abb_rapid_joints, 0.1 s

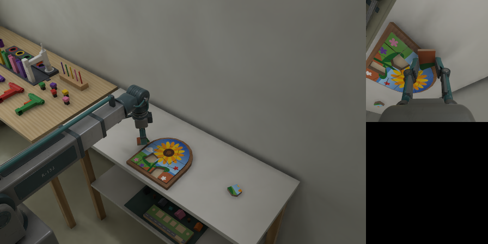R joints -2 88 88 88 0 -88 44, 685 27 65, 0 0 -100, 66 75 0, 37. Torso joints 603. Base. Camera -45 -809 1116, 57 48 -66, 63 -78 -2
MoveAbsJ [-2.4,88.2,87.7,87.7,0.1,-88.0,43.6], vmax, fine, tool0;
g_MoveTo 37.1;
Set_torso [602.8];
Set_base [0.0,0.0,0.0];

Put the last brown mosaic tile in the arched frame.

MoveAbsJ [4.3,87.9,71.9,71.9,0.1,-87.9,15.1], vmax, fine, tool0;
g_MoveTo 32.4;
